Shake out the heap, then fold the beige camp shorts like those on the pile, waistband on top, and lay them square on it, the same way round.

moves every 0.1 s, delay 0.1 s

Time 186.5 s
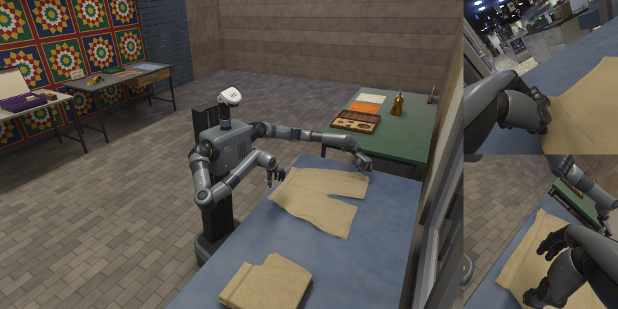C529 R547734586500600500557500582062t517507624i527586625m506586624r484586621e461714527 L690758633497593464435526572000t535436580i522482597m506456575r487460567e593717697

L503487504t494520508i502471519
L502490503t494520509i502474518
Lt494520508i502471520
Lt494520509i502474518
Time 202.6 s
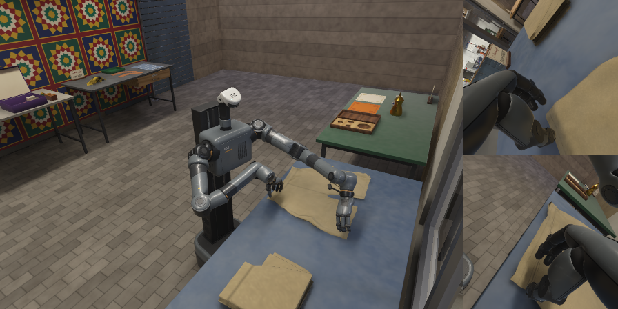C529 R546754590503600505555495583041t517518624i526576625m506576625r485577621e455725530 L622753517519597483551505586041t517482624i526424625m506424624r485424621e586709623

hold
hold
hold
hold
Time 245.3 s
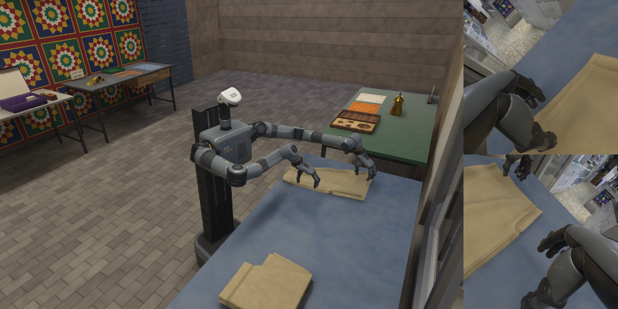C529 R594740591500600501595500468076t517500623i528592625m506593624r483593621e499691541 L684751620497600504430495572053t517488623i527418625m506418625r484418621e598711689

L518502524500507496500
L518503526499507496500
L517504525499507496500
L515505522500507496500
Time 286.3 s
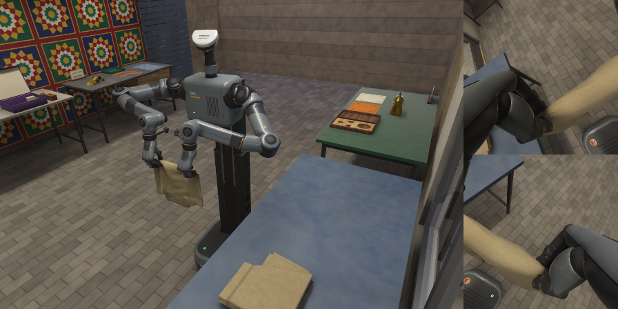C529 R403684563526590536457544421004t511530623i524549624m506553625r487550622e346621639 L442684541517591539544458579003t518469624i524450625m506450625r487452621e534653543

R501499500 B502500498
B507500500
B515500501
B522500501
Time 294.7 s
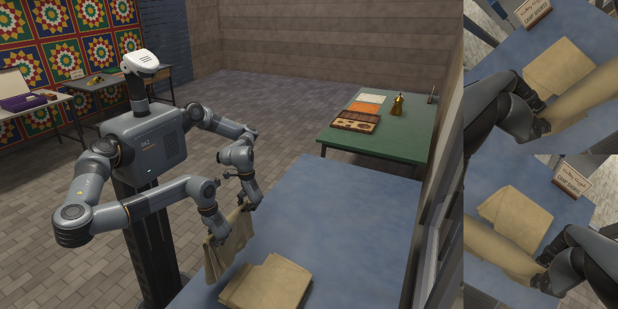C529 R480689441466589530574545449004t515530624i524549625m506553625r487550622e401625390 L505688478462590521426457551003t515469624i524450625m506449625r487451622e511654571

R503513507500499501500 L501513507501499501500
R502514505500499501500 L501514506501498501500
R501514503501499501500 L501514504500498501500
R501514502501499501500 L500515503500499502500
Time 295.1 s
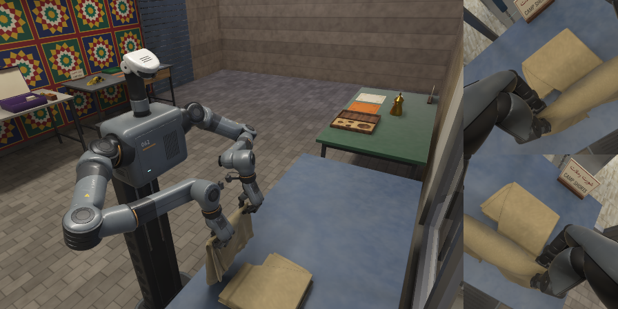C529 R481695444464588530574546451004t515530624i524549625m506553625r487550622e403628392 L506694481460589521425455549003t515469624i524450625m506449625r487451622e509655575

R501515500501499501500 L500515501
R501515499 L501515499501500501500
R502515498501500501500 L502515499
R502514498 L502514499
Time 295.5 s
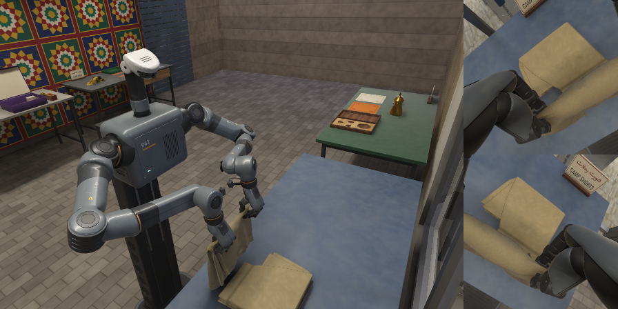C529 R481701444463588530574548452004t515530624i524549625m506553625r487550622e404631392 L506700482459588522426453548003t515469624i524450625m506449625r487451622e508657575

R503514498 L503514498500500501500
R504514498 L504514497
R506513496500500501500 L506514497
R507512495 L507513496501500501500
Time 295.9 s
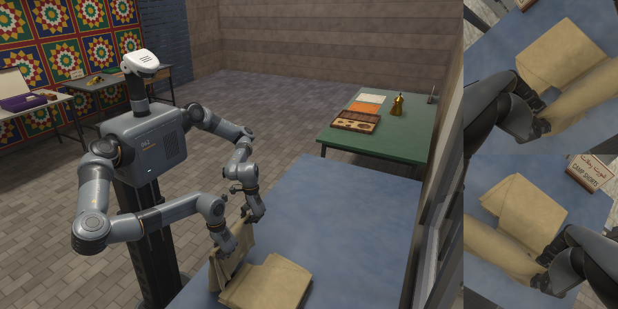C529 R483708443462587531573549452004t515530624i524549625m506553625r487550622e406635394 L507707480458588522427452548003t515469624i524450625m506449625r487451622e507659574

R507510496501500500500 L507510496
R505507497 L506507497
R502504498e502498500
R500501500 L500500500
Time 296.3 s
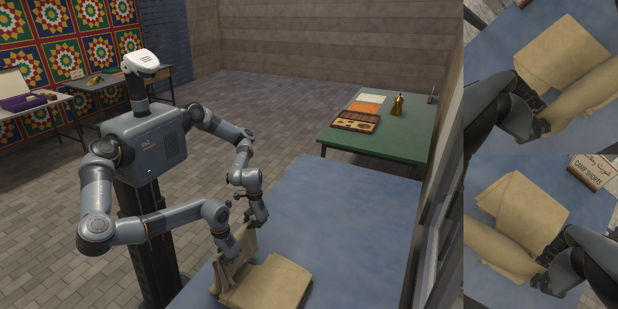C529 R485711441461587532573550453004t515530624i524549625m506552625r487550622e407636394 L510711479457587523427451548003t515469624i524450625m506449625r487451622e508659572

hold
hold
hold
hold
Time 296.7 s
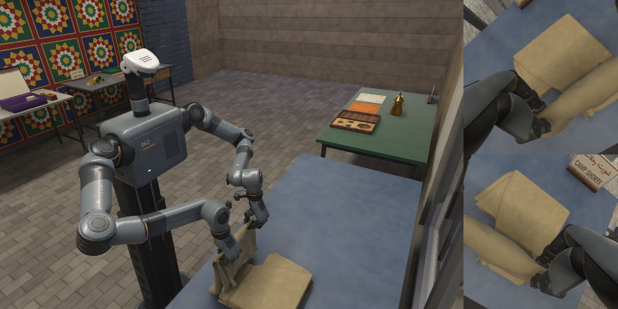C529 R485712441461587532573550453004t515530624i524549625m506552625r487550622e408635394 L510711479457587523427451548003t515469624i524450625m506449625r487451622e507660572

hold
hold
hold
hold
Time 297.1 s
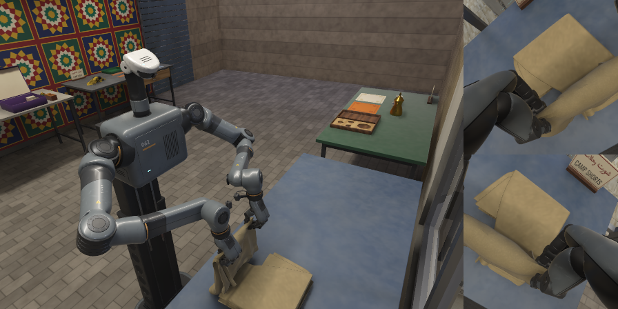C529 R485712441461587532573550453004t515530624i524549625m506552625r487550622e408635394 L510711479457587523427451548003t515469624i524450625m506449625r487451622e507660572

hold
B504500500
B515500500
B527500500
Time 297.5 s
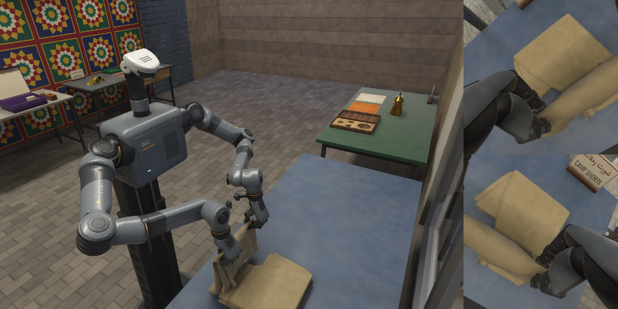C529 R486712441461587532573550453004t515530624i524549625m506552625r487550622e408635394 L510711479457587523427451548003t515469624i524450625m506449625r487451622e508660571

B531500500
B524500500
R501500499500500501500
hold
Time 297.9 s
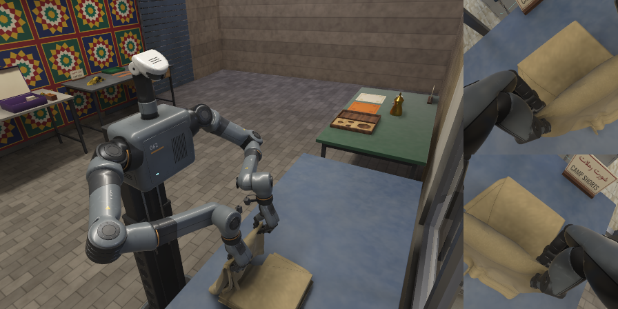C529 R497713433461586532572551453004t515530624i524549625m506552625r487550622e418635387 L522712470456587524427450548003t515469624i524450625m506449625r487451622e518660564

hold
hold
hold
hold
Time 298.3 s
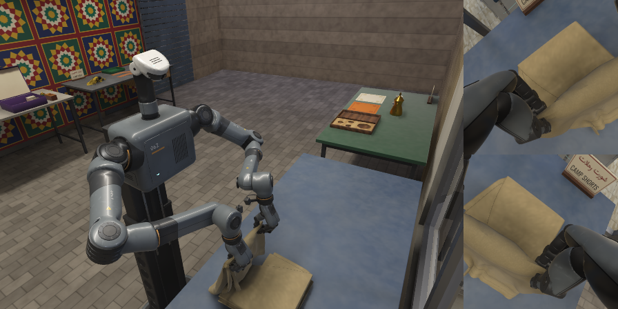C529 R493711436461587531573549452004t515530624i524549625m506552625r487550622e417635387 L518711473457588523427452548003t515469624i524450625m506449625r487451622e517659565

R507504495
hold
hold
hold
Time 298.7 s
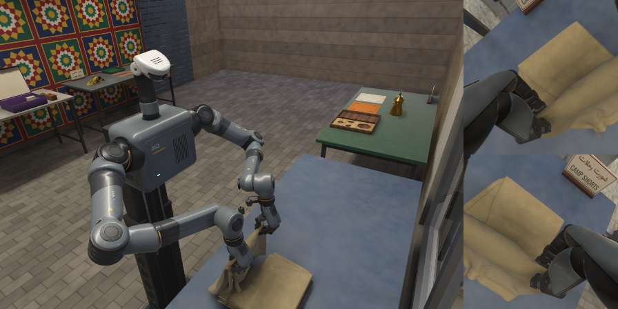C529 R496712434461586532572550453004t515530624i524549625m506552625r487550622e418635387 L521712471457587523427451548003t515469624i524450625m506449625r487451622e517660565

hold
hold
hold
hold
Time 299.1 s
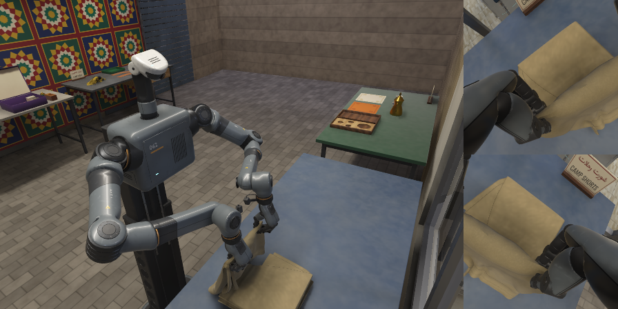C529 R495712435461587531573550453004t515530624i524549625m506552625r487550622e418635387 L519711472457587523427451548003t515469624i524450625m506449625r487451622e517660565

hold
hold
hold
hold
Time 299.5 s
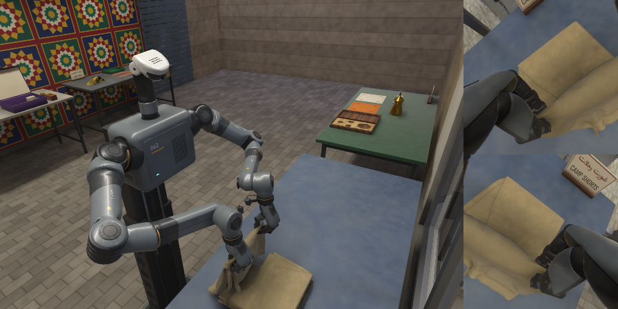C529 R495712434461587531573550453004t515530624i524549625m506552625r487550622e418635387 L519711472457587523427451548003t515469624i524450625m506449625r487451622e517659565

hold
hold
hold
hold
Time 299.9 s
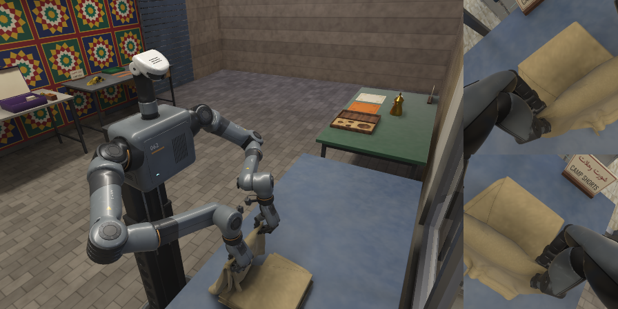C529 R495712434461586532572550453004t515530624i524549625m506552625r487550622e418635387 L520712472457587523427451548003t515469624i524450625m506449625r487451622e517660565

hold
hold
hold
hold
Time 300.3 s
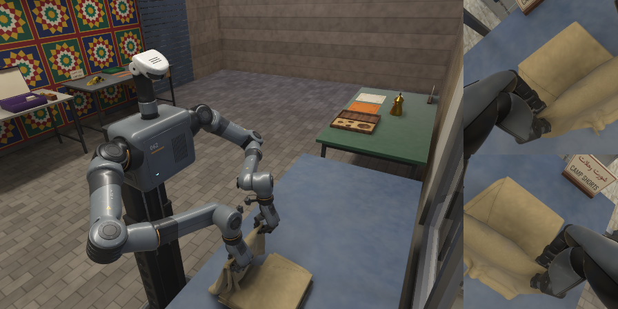C529 R495712434461587531573550453004t515530624i524549625m506552625r487550622e418635387 L520711472457587523427451548003t515469624i524450625m506449625r487451622e517660565

hold
hold
hold
hold
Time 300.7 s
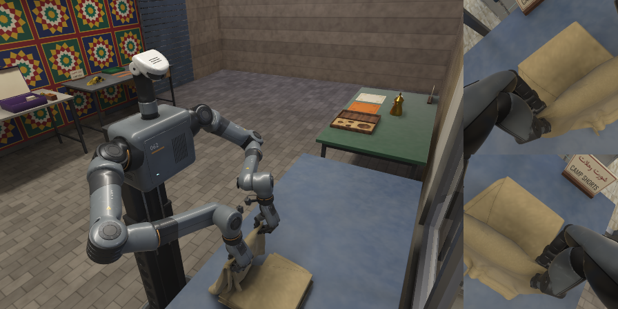C529 R495712434461587531573550453004t515530624i524549625m506552625r487550622e418635387 L520711472457587523427451548003t515469624i524450625m506449625r487451622e517660565

hold
hold
hold
hold
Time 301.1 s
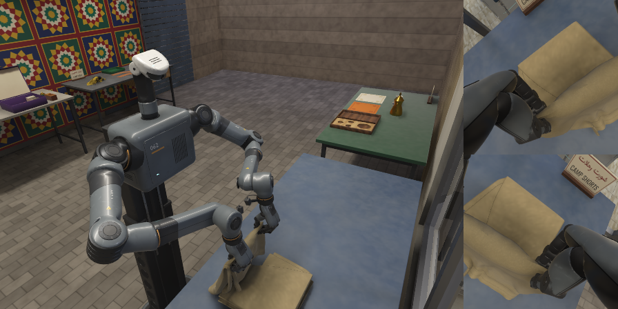C529 R495712434461587531572550453004t515530624i524549625m506552625r487550622e418635387 L520711472457587523427451548003t515469624i524450625m506449625r487451622e517660565

hold
R502503499 L502503499
R505507497 L505507498
R509510496500500499500 L509510496499500499500
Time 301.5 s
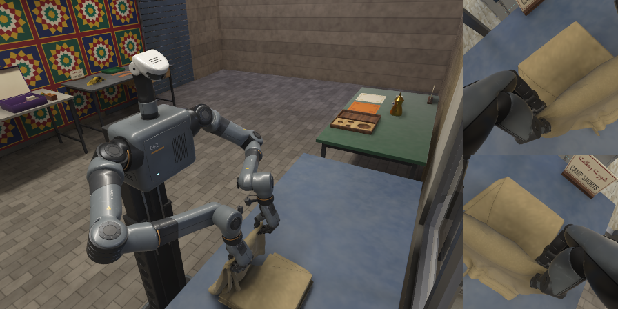C529 R496713434461586531573550453004t515530624i524549625m506552625r487550622e418636388 L520712472457587523427451548003t515469624i524450625m506449625r487451622e517660564

R511512494499500499500 L511512494
R512513493499500499500 L512513494499499499500
R513512493499500498500 L513511493499499498500
R513510493 L514510493499500498500
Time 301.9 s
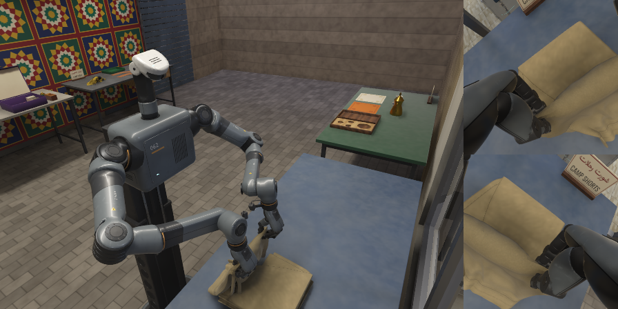C529 R500717432462587531573549452004t515530624i524549625m506552625r487550622e421638389 L524717469458588522426452548003t515469624i524450625m506449625r487451622e517661562

R513509492499500498500 L514509492
R515508491 L514508492499500499500
R515508490499500498500 L515507491498500498500
R515507490 L515508490
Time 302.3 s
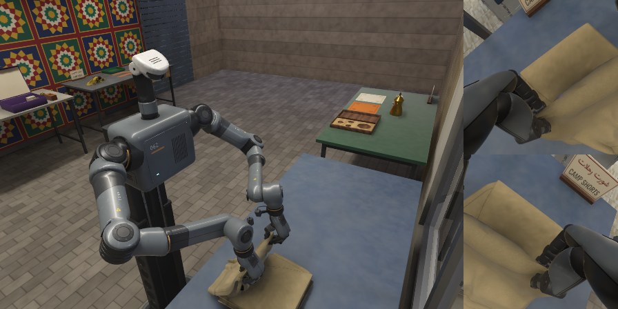C529 R506722428464588530574547452004t515530624i524549625m506553625r487550622e424641391 L530721466460589521425454549003t515469624i524450625m506449625r487451622e517662559

R514507490499500498500 L515508491499500498500
R514507491499500498500 L514508491499500498500
R514508491499500498500 L514508491499500498500
R514509491499500498500 L514509492499500498500
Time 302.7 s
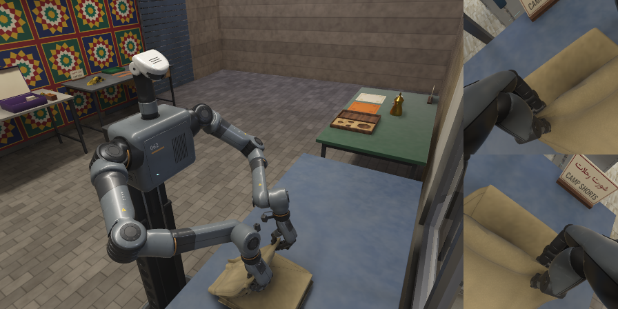C529 R512725424466590529575544451004t515530624i524549625m506553625r487550622e427642394 L537725461462590520424457549003t515469624i524450625m506449625r487451622e518662554

R514510491499500498500e510501506 L514509492498500498500
R514510492499500498500 L514510492499499498500
R514509491498500498500 L514510492499499498500
R513511491 L513510492499500498500
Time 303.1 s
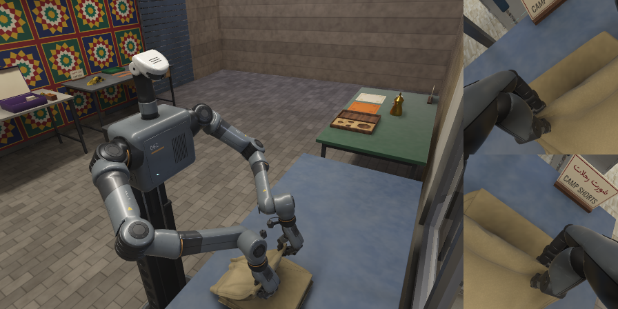C529 R519730420468591527576542451004t515530624i524549625m506553625r487549622e433644397 L543730457464591518423460550003t515469624i524450625m506449625r487451622e518663548

R513511491499500498500 L513510492498500498500
R513511492499500498500 L513511492498500498500
R513511492499500498500 L513511493499500498500
R513510492499500498500 L513511493499500498500
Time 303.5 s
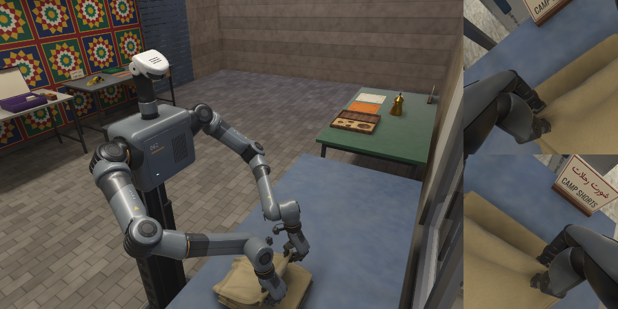C529 R524734416470592526577540450004t515530624i524549625m506553625r487549622e436646401 L548734454466593517422462551003t515469624i524450625m506449625r487451622e518663544

R513511492498500497500 L513511492499500498500
R512511492 L513511492499500498500
R512511492499500498500 L513511492498500498500
R510509493499500498500 L510509494498500498500
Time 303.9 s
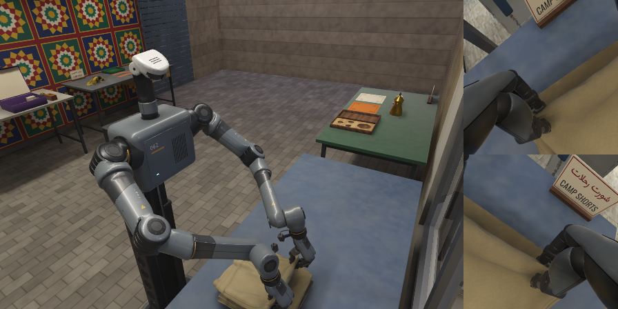C529 R530740412472593524578536449004t515530624i524550625m506553625r487549622e441649407 L555740450469594515421465551003t515469624i524450625m506449625r487451622e517664537

R507506495499500498500 L507506496499500498500
R503503498 L504503499
hold
hold
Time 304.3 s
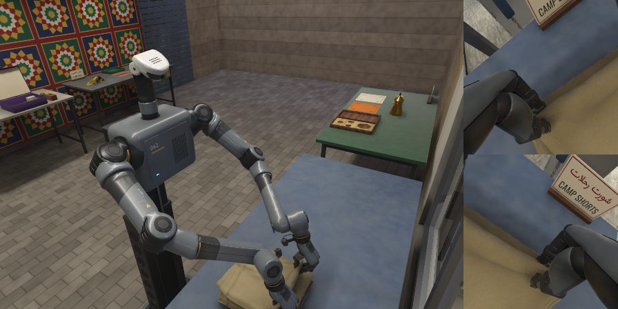C529 R533742411474594523579534449004t515530624i524550625m506553625r487549622e443650409 L557742448470594514421467552003t515469624i524450625m506449625r487451622e516664535

hold
hold
hold
R502501499 L501501499
R503503498 L503503498
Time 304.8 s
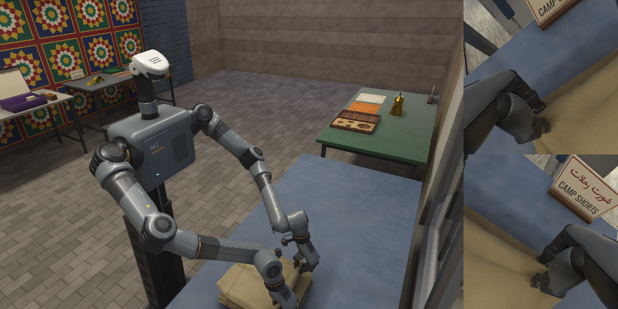C529 R533743411474594523579534449004t515530624i524550625m506553625r487549622e443651410 L557742448471595514421468552003t515469624i524450625m506449625r487451622e516664534

R505505497499500499500 L506505498
R507507497 L507506497
R508508496 L508507497499499499500
R508507496 L508507497
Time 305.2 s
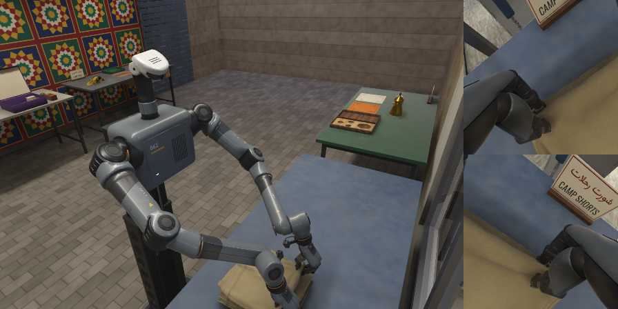C529 R535745409475594522579534449004t515530624i524550625m506553625r487549622e447652414 L560744447470595514421468552003t515469624i524450625m506449625r487451622e515664531

R508507496499500499500 L508507498
R507507496 L507507497
R506506497 L506506497
R504504497 L505504498500500499500
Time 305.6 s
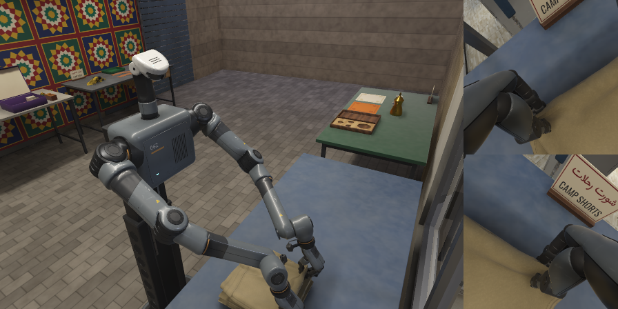C529 R538748408475594522579533448004t515530624i524550625m506553625r487549622e450653420 L562747446471595513420468551003t515469624i524450625m506449625r487451622e515663527

L503503499
R501501499 L502502500
hold
hold
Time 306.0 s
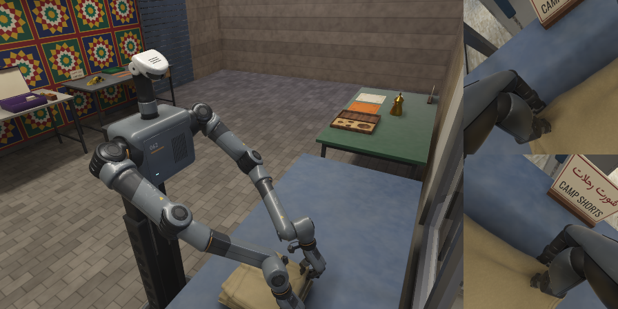C529 R539748408475594522579533448004t515530624i524550625m506553625r487549622e452653424 L563748445472595513420469551003t515469624i524450625m506449625r487451622e514663525

R501501499500500499500t506538484m500489494 Lt506463484i498522489m500512494
Rt504526490i499490495m500498497r499507501 Lt504474491i499510495m500502497r499493501
Rt502500499i501514501m500512499r498520501 Lt502500499i502484502m500482500r498480501
Rt502480500i503529500m500524500r497528500 Lt501519501i503468501m500470501r497470501
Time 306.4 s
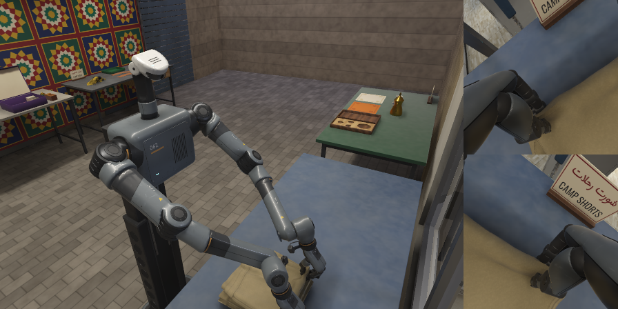C529 R539749408476595522579532448007t515532623i524554626m506558625r487557623e452653423 L564748445472595513420469551006t516468623i524446626m506444625r487443623e514663525

Rt501475500i503529499m500527499 Lt501525500i503473499m500475499r497472499
Rt501477500i502524498m500521499r499511499 Lt501524499i502480497m500484498r498484498
R500500501t500491500i501510499m500509500r499509499 Lt500509499i501492498m500493498
Rt500499500i500502500m500502500 Lt500501500i500497500r500498499
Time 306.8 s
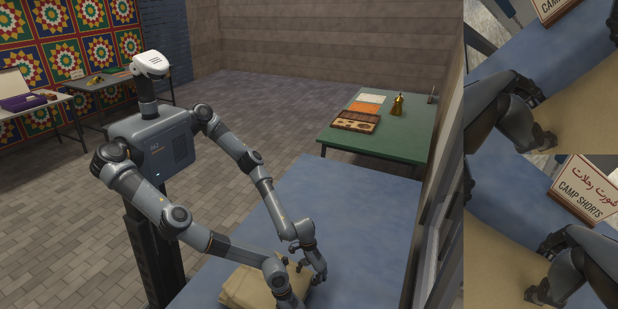C529 R539749407476595522579532448058t517509623i527584624m506584624r485578622e452653423 L564749445472595513420469551056t517491623i527418624m506419624r484417621e514663525

hold
Rm500499500
hold
R501500499 L501500499
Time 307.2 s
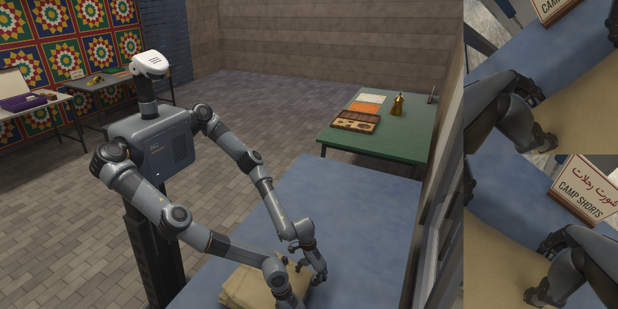C529 R539749407476595522579532448058t517509624i527584625m506584624r484584621e452654423 L564749445472595513420469551057t517491624i527417625m506416624r484416621e514663525

R502499499 L501499499
R503499499 L501499499
R502499499 L502499499
R502499499 L502499499
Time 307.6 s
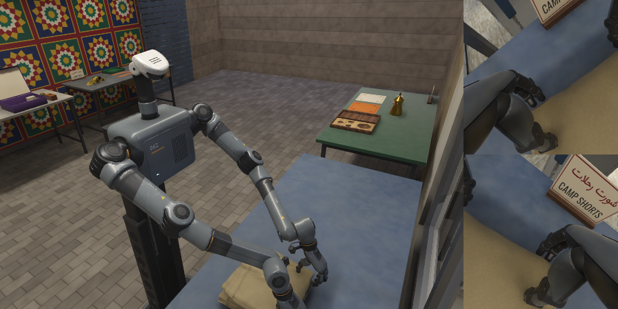C529 R540749407476595522579532448058t517509624i527584625m506584625r484584621e453653426 L565748445472595513420469551057t517490624i527417625m506416624r484416621e514663524

R502499499 L502499498
R502499499 L502499498
R502499499e510497520 L502499499
R501500501e510495518 L502499499
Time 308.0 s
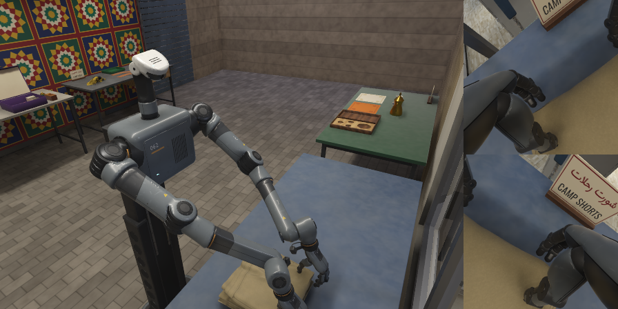C529 R541749406476595522579532448058t517509624i527584625m506584625r484584621e456653432 L565748444472595513420469551057t517490624i527417625m506416624r484416621e514662522

R502498500e507494509 L502499499
Re503496503 L502499499
R500499498 L502499499
hold
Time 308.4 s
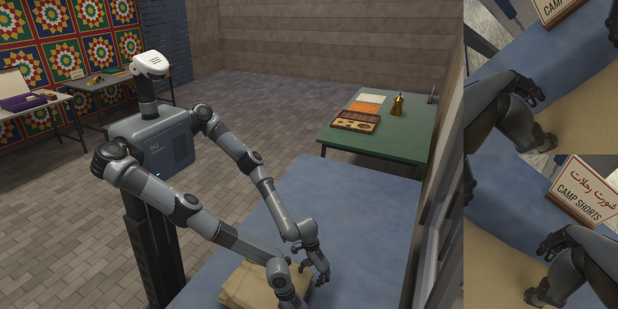C529 R541748406476595522579532448058t517509624i527584625m506584625r484584621e458651434 L566748444472595513420469551057t517490624i527417625m506416624r484416621e514662521

hold
hold
hold
R502494500e495489474 L500495500
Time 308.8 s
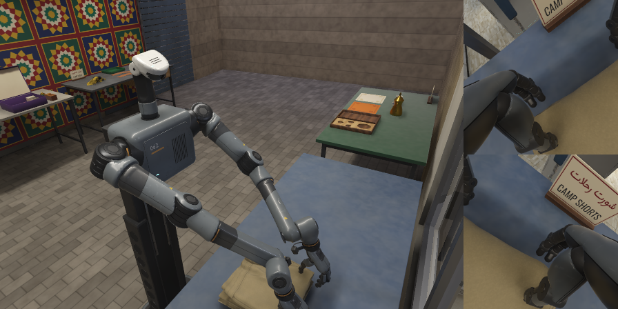C529 R541748406476595522579532448058t517509624i527584625m506584625r484584621e458651434 L566748443472595513420469551057t517490624i527417625m506416624r484416621e514662521

R500489500e493481458 L500490500
R497485499 L500486500
R497479501 L498479500e509494514
R497472502 L497472501
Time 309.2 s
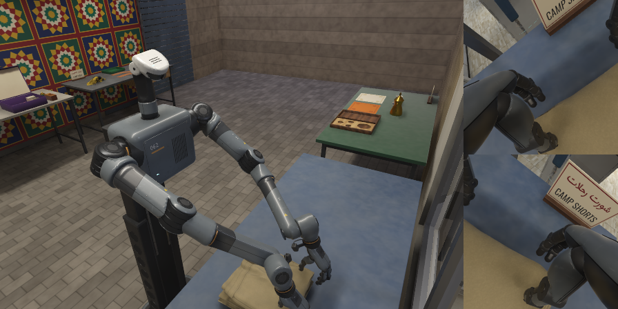C529 R541742406476595522579532448058t517509624i527584625m506584625r484584621e455642418 L566742443472595513420469551057t517490624i527417625m506416624r484416621e517660525

R496470503 L497470503
R494472503 L495473505500500501500
R489475503500500501500 L492476507
R484477504e491473479 L489477509501501501500
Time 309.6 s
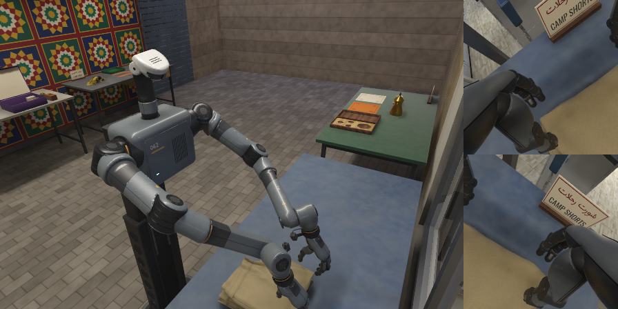C529 R539731407476595521579531448058t517509624i527584625m506584625r484584621e452633409 L565731445472595513420469551057t517490624i527417625m506416624r484416621e519659531

R480478505501499501500 L485478513
R477478506 L483478516501500501500
R474478506500500502500 L480480518
R472480507500500502500 L479480518501500501500
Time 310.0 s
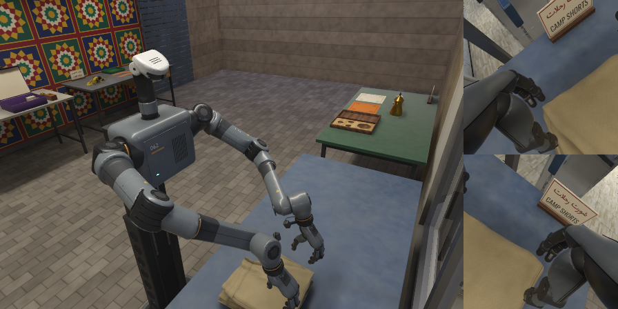C529 R530722409475595521579532448058t517509624i527584625m506584625r484584621e446622400 L558722451471595514420468551057t517490624i527417625m506416624r484416621e521658541

R472481507 L479480519501501502500e502494526
R472481507 L479481519
R473481506500499502500 L480481518
R475481506 L481481518501500501500
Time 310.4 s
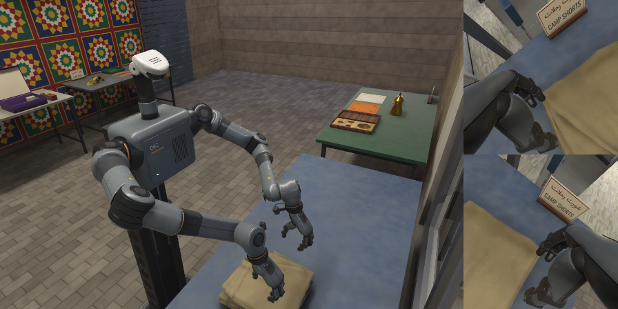C529 R517712413474594521579533449057t517509624i527584625m506584625r484584621e435611391 L548712460470594515421467552057t517490624i527417625m506416624r484416621e522656556

R476480507e483482492 L482481517
R477480507e482480493 L483481516
R477480507 L482481516
R476481507 L482480516
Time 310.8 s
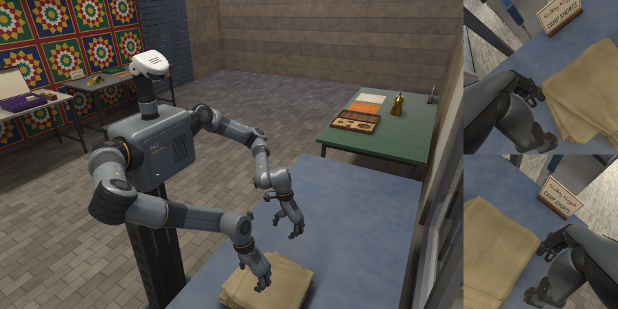C529 R508704415474594521579533449057t517509624i527584625m506584625r484584621e429605389 L542705467470594515421466551057t517490624i527417625m506416624r484416621e521655562

R476482507 L482481517
R476482507 L482481517
R476482508 L482482517
R477483508 L483483516
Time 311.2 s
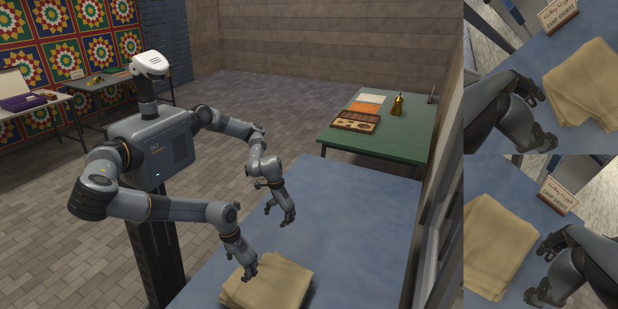C529 R497695419474594521579534449057t517509624i527584625m506584625r484584621e417598386 L533696476470594515421466551057t517490624i527417625m506416624r484416621e520651572

R481487506 L487487513
R487491504 L491491509
L496495503
hold
